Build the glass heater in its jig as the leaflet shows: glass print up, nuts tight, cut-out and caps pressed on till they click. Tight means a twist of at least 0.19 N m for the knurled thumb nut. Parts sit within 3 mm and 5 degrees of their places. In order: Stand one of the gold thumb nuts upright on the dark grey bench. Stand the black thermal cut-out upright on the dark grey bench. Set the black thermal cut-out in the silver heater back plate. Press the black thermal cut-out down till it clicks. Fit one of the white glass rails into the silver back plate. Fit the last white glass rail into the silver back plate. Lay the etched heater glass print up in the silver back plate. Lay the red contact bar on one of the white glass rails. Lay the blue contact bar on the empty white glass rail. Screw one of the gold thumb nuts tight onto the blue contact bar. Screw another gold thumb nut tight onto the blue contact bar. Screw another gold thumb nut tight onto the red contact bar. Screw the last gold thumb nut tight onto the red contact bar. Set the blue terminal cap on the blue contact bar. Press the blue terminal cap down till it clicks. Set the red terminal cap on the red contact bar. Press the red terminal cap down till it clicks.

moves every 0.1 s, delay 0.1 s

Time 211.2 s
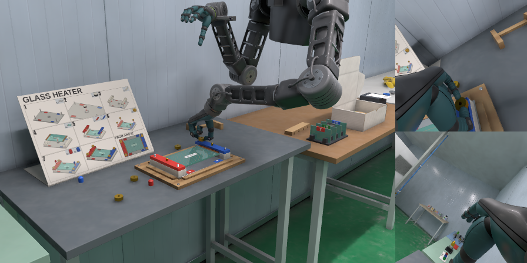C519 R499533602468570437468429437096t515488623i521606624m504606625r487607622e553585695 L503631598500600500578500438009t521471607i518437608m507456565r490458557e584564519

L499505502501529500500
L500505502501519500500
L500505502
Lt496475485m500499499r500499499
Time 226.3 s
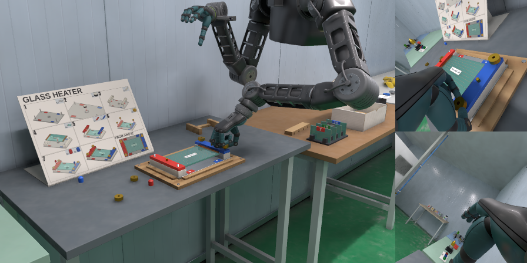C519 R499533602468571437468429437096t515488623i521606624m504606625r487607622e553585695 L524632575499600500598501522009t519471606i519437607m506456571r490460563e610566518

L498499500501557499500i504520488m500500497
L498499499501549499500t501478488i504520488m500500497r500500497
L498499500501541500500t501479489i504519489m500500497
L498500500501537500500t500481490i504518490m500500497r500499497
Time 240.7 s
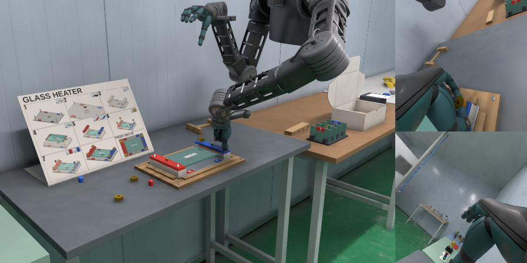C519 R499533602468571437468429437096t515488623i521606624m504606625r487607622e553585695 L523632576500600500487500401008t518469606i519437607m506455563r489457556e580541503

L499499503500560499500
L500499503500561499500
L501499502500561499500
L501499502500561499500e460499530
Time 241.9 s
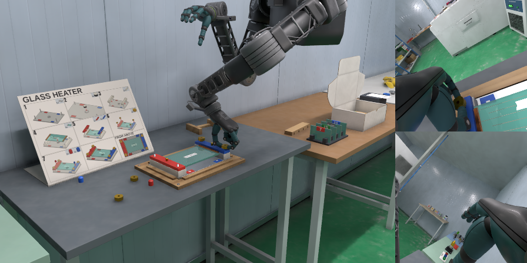C519 R498533602468571437468429437096t515488623i521606624m504606625r487607622e553585695 L524632576501600500417501556008t518469606i518437607m506455563r489457555e545542528

L501499501500486500500t500495498i501505498
L500499501500468500500t500501500i500499500
L500499501500451500500t500503501i500497500
L500500501500442500500t500503500e524505478
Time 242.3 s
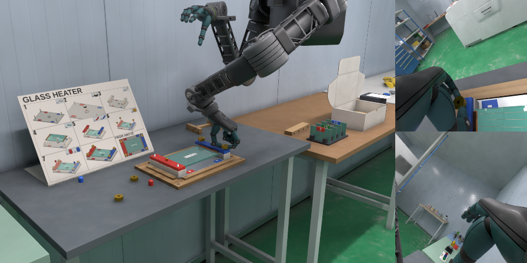C519 R498533602468570437468429437096t515488623i521606624m504606625r487607622e553585695 L524632576501600500404501528010t518470606i518435608m506455563r489457555e547543526

L499500500500440500500
L498500499500440500500t500500499
L499500499500440500500e538498471
L499500499500440500500m500500501r500500501
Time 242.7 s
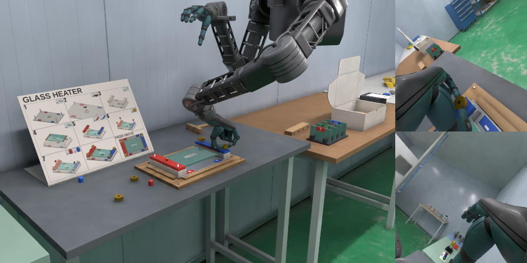C519 R499533602468570437468429437096t515488623i521606624m504606625r487607622e553586695 L523632577501600500415501447013t518473606i518433608m506455563r489457555e558545516

L498500499500440501500
L499500498500440501500
L500500499500441501500
L500500499500448501500e534487483
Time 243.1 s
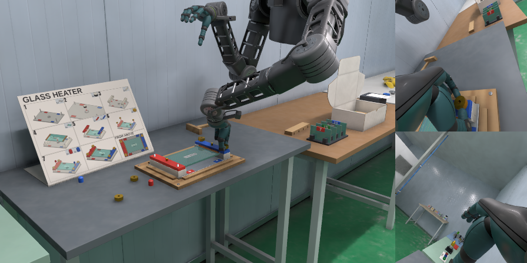C519 R499533602468570437468429437096t515488623i521606624m504606625r487607622e553585695 L523632576501600500483500401013t518473606i518433608m506455564r489457556e576543506

L500500499500456501500
L500500500500461501500e526497493
L501500500501463501500e532509498
L501500501501464500500e537518503
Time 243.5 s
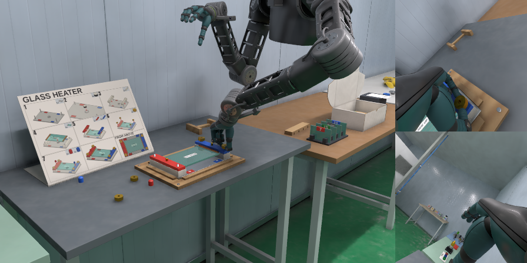C519 R498533602468570437468429437096t515488623i521606624m504606625r487607622e553585695 L523632576500600500543500410013t518473606i518433608m506455564r489457556e588540500

L501500500500465500500
L501500500499464500500
L500500500499461501500
L500500500500459501500
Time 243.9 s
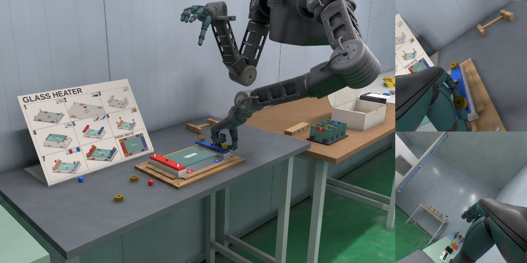C519 R498533602468570437468429437096t515488623i521606624m504606625r487607622e553585695 L523632575500600500581500442013t518473606i518433608m506455564r489457556e601547502

L500500501500454501500
L500500500499447501500t501500500
L501500500499441500500
L501500501499439500500
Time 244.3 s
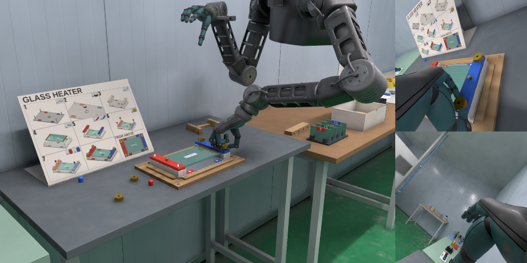C519 R499533602468571437468429437096t515488623i521606624m504606625r487607622e553585695 L524632575499600501600500506013t518473606i518433608m506455564r489457556e612560512

L501500501499439500500
L501500501499439500500
L501500501499454500500t500500499
L501500502499477499500
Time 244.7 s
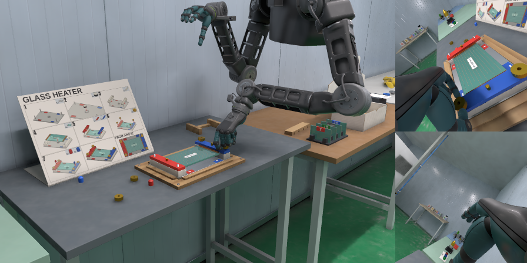C519 R499533602468571437468429437096t515488623i521606624m504606625r487607622e553585695 L524632575499600501562500578013t518473606i518433608m506455564r489457556e617579539

hold
L500500499499499499500t500500501m500501503r500502503
Lt499500501
Lt499501501i500501500m500501505r501502505
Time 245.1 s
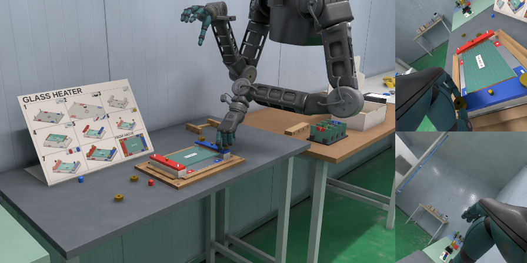C519 R499533602468571437468429437096t515488623i521606624m504606625r487607622e553585695 L524632575499600500553501585013t518473606i518433608m506456565r489458558e615583547

L500500500500504500500i500505500m500500508r501501507
L500500500500510500500
L500501499500525500500t500497499i500502499e504485468
L499501500500543500500t501486495i502510494m500500499r500500499
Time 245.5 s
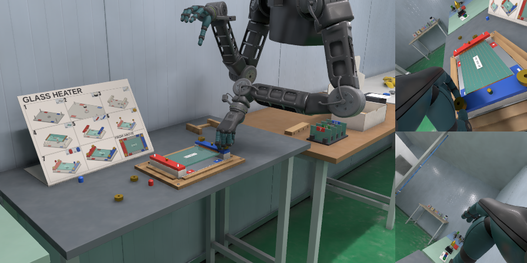C519 R498533602468570437468429437096t515488623i521606624m504606625r487607622e553585695 L524632575499600500561501579012t518474607i518436608m506457573r490460565e616582545

L499500499500555500500t502479491i504517490m500500497r500500497e500460433
L499499499501559499500t502476488i504520487m500500497
L498499500501560499500m500500497r500500497
L497499501501560500500t503477488i500520488m500500497r500500497
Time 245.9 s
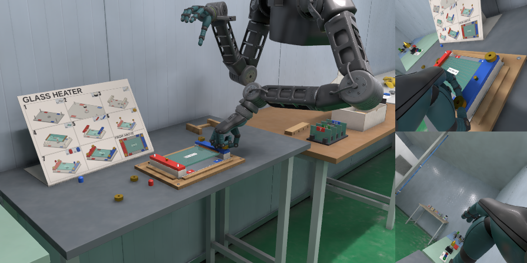C519 R499533602468570437468429437096t515488623i521606624m504606625r487607622e553585695 L524633575500600499599500516007t517469606i521437606m506456571r490460563e615568521

L497499500502555500500t504478489i502520489m500500497
L497499500502547500500t503479489i502519490m500500497r500500497
L498499500501541500500t503481490i503518491m500500497
L498499500501537500500t501483491i503516492m500500497r500499497
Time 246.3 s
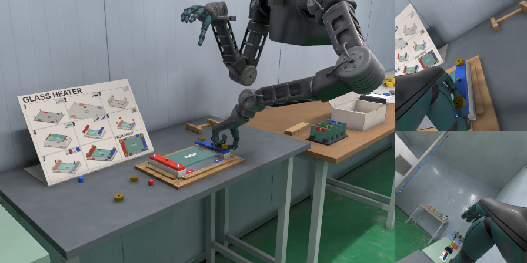C519 R499533602468570437468429437096t515488623i521606624m504606625r487607622e553585695 L524632575500600500584500446007t519469606i519437607m506456567r490460559e606551505

L497499501501536500500t501484492i502515492m500500497
L498499501501535499500t501485493i501514493m500499498e464480493
L498500502501535499500t501486493i499513493r500499499e462483497
L498499501500537499500t501487494m500499499
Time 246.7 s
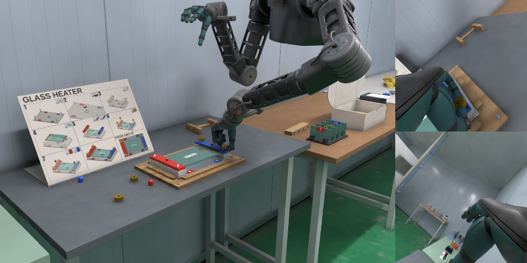C519 R499533602468570437468429437096t515488623i521606624m504606625r487607622e553585695 L523633576500600500542500409008t519470606i518437607m506456563r490459557e590540500

L498499501501540500500i502512494r499498499
L498499502501543500500
L499499502501550500500t500488494e464509516
L499499503500557499500
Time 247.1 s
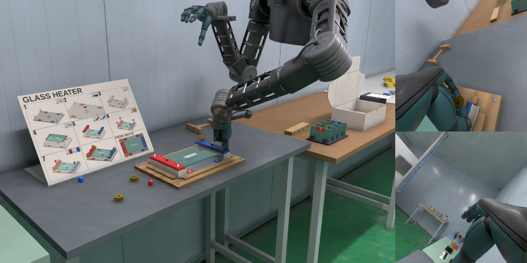C519 R499533602468571437468429437096t515488623i521606624m504606625r487607622e553585695 L523633576500600500493500400009t519470606i518437607m506455563r489457556e582542503

L499499503500560499500
L500499502500560499500e454506528
L501499502500561499500
L501499502500561499500
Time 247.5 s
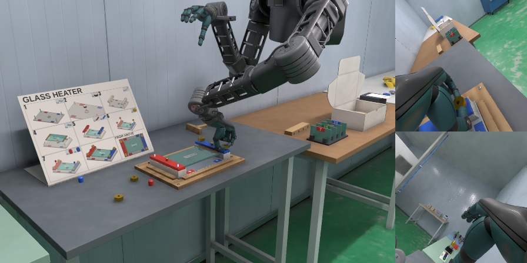C519 R499533602468571437468429437096t515488623i521606624m504606625r487607622e553585695 L524633576500600501422500438009t519470606i518437607m506455563r489457556e565545512

L501499501500561500500e463498529
L501499501499561500500
L501499501499561500500
L501499500499555500500
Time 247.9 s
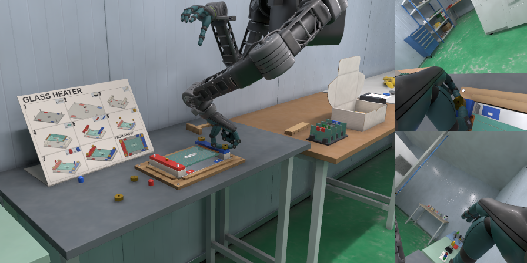C519 R498533602468571437468429437096t515488623i521606624m504606625r487607622e553585695 L524633576500600500402500518009t519470606i518437607m506455563r489457556e551544522

L501499500499535500500
hold
hold
Lt499488494
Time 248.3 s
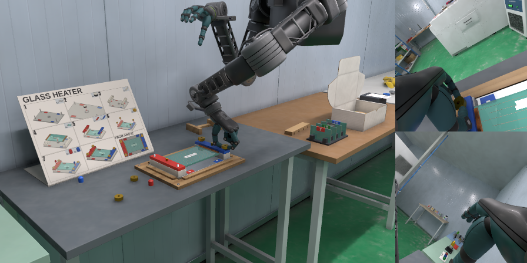C519 R498533602468570437468429437096t515488623i521606624m504606625r487607622e553585695 L524633576500600500417500556009t519470606i518437607m506455563r489457556e546543527

L500499501500494500500t499494498i501506498e499498500
L500499501500486500500t500501500i500500501
L500500501500468500500t500503500i500498500
L500500501500452500500t501503500i500498499
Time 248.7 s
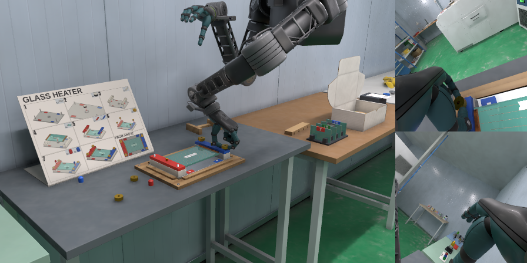C519 R498533602468570437468429437096t515488623i521606624m504606625r487607622e553585695 L524632576500600500410500544011t519471607i518436609m506455563r489457556e546543527

L499500500500442500500t500502500
L498500499500440500500e528503475
L498500499500440500500
L498500499500440500500i500499500m500501502r500501502
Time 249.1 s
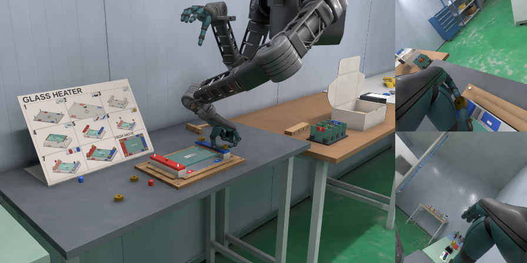C519 R499533602468571437468429437096t515488623i521606624m504606625r487607622e553585695 L524633577501600500406501466014t519474607i518434607m506455563r489457556e555545519

L499500499500440501500m500501503
L499500499500440501500t499500499m500501504r500502504e544493472
L499500499500440501500m500500506r500501505
L499500498500442501500t499500500m500500506r501501505
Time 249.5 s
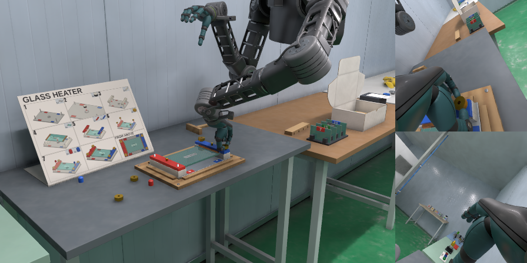C519 R499533602468570437468429437096t515488623i521606624m504606625r487607622e553585695 L523632576501600500463500407014t519474606i518433607m506456566r489458559e571545508

L500500498501448501500r501501504
L501500499501455501500m500500503r500501503
L501500500500460501500t499500500m500500502r500501503e530500494
L501500501500463501500m500500502r500500502e533510500
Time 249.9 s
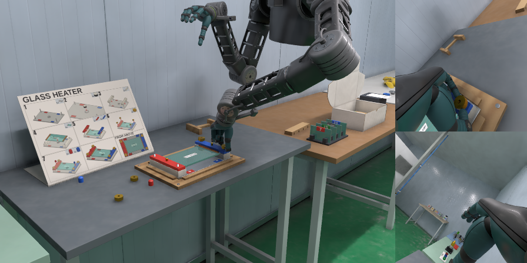C519 R499533602468570437468429437096t515488623i521606624m504606625r487607622e553585695 L523633576500600500532500405014t518474606i518433607m506456572r490460564e586541501

L501500501501465501500e537519505
L501500500500466500500m500500501e536522509
L501500499500464500500
L500500500499460500500
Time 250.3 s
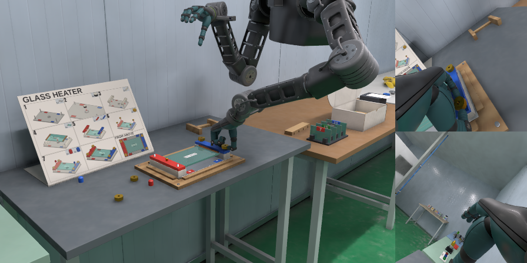C519 R499533602468571437468429437096t515488623i521606624m504606625r487607622e553585695 L523632576500600500573500432014t517474606i518433608m506456574r490460566e600547502

L500501500499458501500
L500500500499452501500
L501500500499446501500
L501500500500441500500
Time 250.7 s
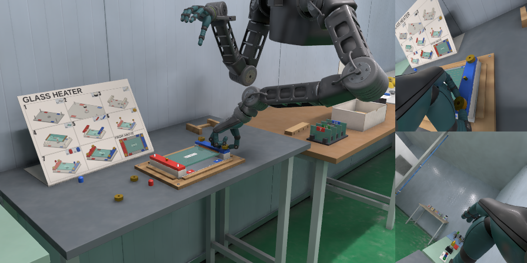C519 R499533602468571437468429437096t515488623i521606624m504606625r487607622e553585695 L523632575500600500599500488014t517474606i518433608m506456574r490460566e613558511

L501500501499439500500t500499500
L501501501499439500500e505546575
L501500502499440500500
L501500502499457500500
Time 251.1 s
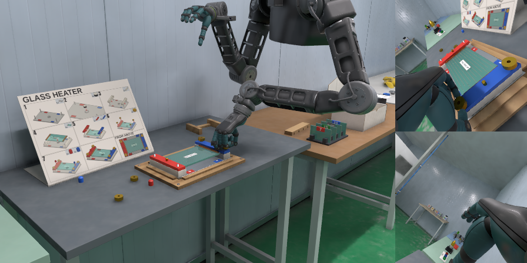C519 R499533602468571437468429437096t515488623i521606624m504606625r487607622e553585695 L524633575499600501575500566014t517473607i518433608m506456574r490460566e621577537

L501500503499479499500
L500500500
hold
Li500502500
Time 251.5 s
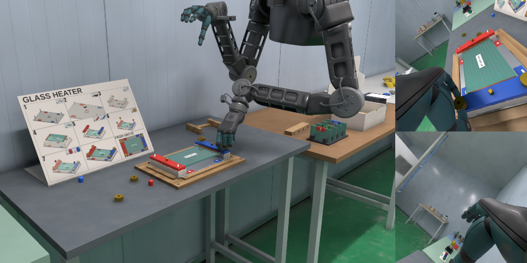C519 R499533602468570437468429437096t515488623i521606624m504606625r487607622e553585695 L524632575500600500553500585013t517473607i518433608m506456574r490460566e619584552

L500500501500505500500i500505500
L500500500500511500500
L499500500500527500500t500498499i500501499e504486464
L499501500500544500500t501488496i502509495m500500498r500500498
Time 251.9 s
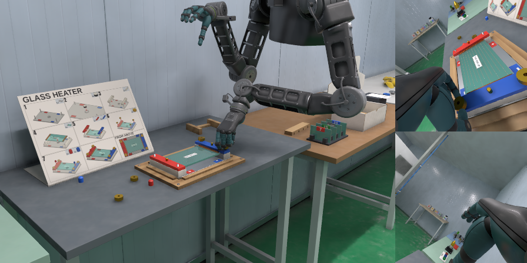C519 R499533602468570437468429437096t515488623i521606624m504606625r487607622e553585695 L524632575500600500561500579012t517473607i517436608m506456574r490460566e619583549

L499500499500556500500t502479490i504518489m500500497r500500497
L499500499501560500500t503476488i505521487m500500497r500500497e492455428
L498499499501560499500i504520488m500500497r500500497
L498499499501560499500i504520489m500500497r500500497
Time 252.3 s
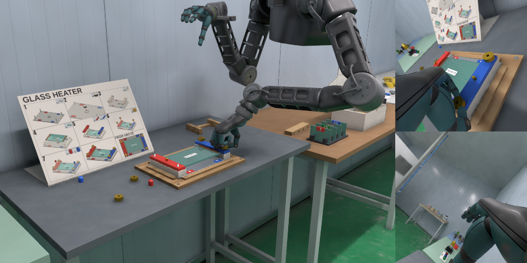C519 R499533602468571437468429437096t515488623i521606624m504606625r487607622e553585695 L524633575500600500599500513007t518469605i518437606m506456571r490460563e619570525

L497499500501554500500m500500497
L497499500502546500500t501479489i503519490m500500497r500499497
L497499501502540500500t501480489i503518490m500500497
L497499500501538500500t501481490i503517491m500500497r500499497
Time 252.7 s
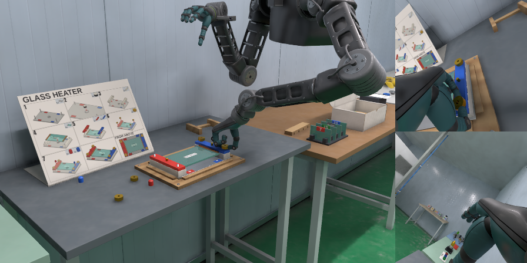C519 R499533602468570437468429437096t515488623i521606624m504606625r487607622e553586694 L524633575500600500583500445007t519469606i519437607m506456567r490459559e607553506

L497499501501536500500t501482491m500500497
L497499501501535500500t500483491i503516492m500499498r500499498e468485494
L497499501501537500500t500484492i503515493m500499498e465486497
L497499501501541500500t500485492i503514493r500499499e463491502
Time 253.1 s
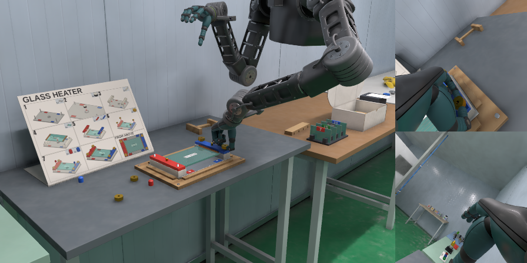C519 R499533602468571437468429437096t515488623i521606624m504606625r487607622e553586694 L524633576500600500546500411008t519469606i518437607m506456564r490458556e595545501

L498499502500545499500
L498499502500550499500t500485493
L499499503501555499500t500486493i502514493
L499499503501559500500e455510523
